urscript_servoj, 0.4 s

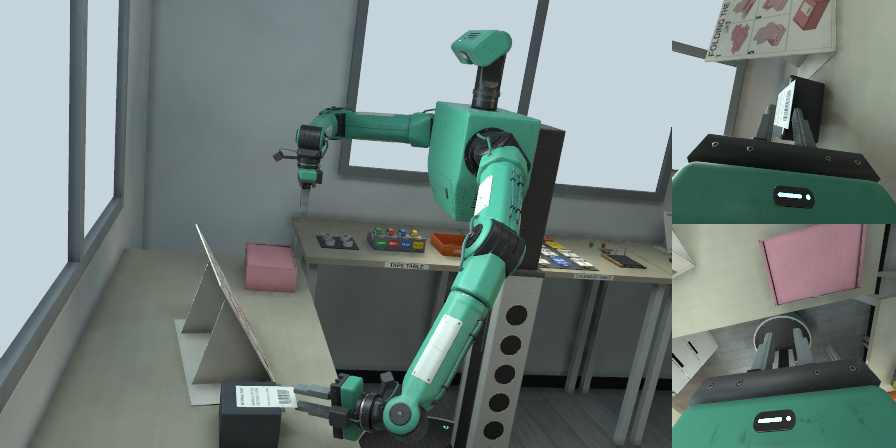R joints 84 34 -89 111 -96 90 -103, 518 -103 267, 0 -1 -100, 0 -100 1, 28. L joints 48 66 -112 42 -128 -73 136, 555 678 86, 85 -51 -14, -17 -1 -99, 26. Torso joints 757. Base. Camera 693 1786 737, -14 -96 -26, -99 11 12
servoj([1.4674, 0.6002, -1.5563, 1.9387, -1.6691, 1.5639, -1.8041]) # right
rq_move(189) # right
servoj([0.8386, 1.1519, -1.9470, 0.7322, -2.2362, -1.2723, 2.3650]) # left
rq_move(195) # left
set_torso([0.757])
set_base([0.000, 0.000, 0.0000])

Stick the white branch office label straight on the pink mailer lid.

servoj([1.4677, 0.6001, -1.5562, 1.9400, -1.6691, 1.5642, -1.8028]) # right
servoj([0.8521, 1.1298, -1.9434, 0.7265, -2.2397, -1.2488, 2.3675]) # left
set_base([0.000, 0.000, -0.0001])
